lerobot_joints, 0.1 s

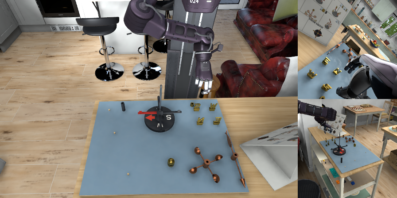R joints 80 17 -116 121 29 -80 109, 400 39 168, 0 0 -100, 98 18 0, 44, tips 13 11 105, 20 67 106, 5 67 105, -8 34 55, -18 33 50. Torso joints 889. Base. Camera 985 -112 721, -66 -9 -74, -12 99 -1
{"j1.pos": 79.7, "j2.pos": 17.2, "j3.pos": -116.2, "j4.pos": 120.7, "j5.pos": 28.6, "j6.pos": -80.4, "j7.pos": 108.8, "grip.pos": 54, "thumb_x.pos": 13.0, "thumb_y.pos": 10.9, "thumb_z.pos": 104.5, "index_x.pos": 19.8, "index_y.pos": 67.1, "index_z.pos": 105.5, "middle_x.pos": 5.4, "middle_y.pos": 67.2, "middle_z.pos": 105.3, "ring_x.pos": -8.0, "ring_y.pos": 33.9, "ring_z.pos": 55.1, "little_x.pos": -17.9, "little_y.pos": 32.6, "little_z.pos": 50.1, "t1.pos": 888.5, "forward.pos": 0.0, "left.pos": 0.0, "turn_left.pos": 0.0}

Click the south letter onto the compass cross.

{"j1.pos": 79.7, "j2.pos": 17.3, "j3.pos": -116.2, "j4.pos": 120.7, "j5.pos": 28.6, "j6.pos": -80.4, "j7.pos": 108.8, "grip.pos": 54, "thumb_x.pos": 13.2, "thumb_y.pos": 11.5, "thumb_z.pos": 104.5, "index_x.pos": 19.8, "index_y.pos": 67.1, "index_z.pos": 105.6, "middle_x.pos": 5.4, "middle_y.pos": 68.1, "middle_z.pos": 105.4, "ring_x.pos": -8.0, "ring_y.pos": 33.9, "ring_z.pos": 55.1, "little_x.pos": -17.3, "little_y.pos": 32.5, "little_z.pos": 49.7, "t1.pos": 888.5, "forward.pos": 0.4, "left.pos": 9.3, "turn_left.pos": -2.2}
